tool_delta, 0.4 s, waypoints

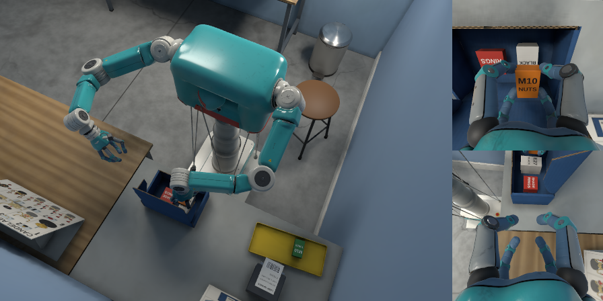R -406 1233 577, 57 76 -31, -79 40 -47, 44, tips 0 -29 123, 28 0 123, 0 29 123, -29 0 123. L -139 1333 432, 0 100 1, 93 0 36, 51, tips 0 33 122, 31 0 122, 0 -32 122, -32 0 122. Base. Camera 1435, 2 90 44, 100 -2 0

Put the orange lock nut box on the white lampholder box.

R500500500500500500499t500500500i500500500m500500500r500500500 L500500520500500500485t500495498i491500497m500510497r510500497 B500500500
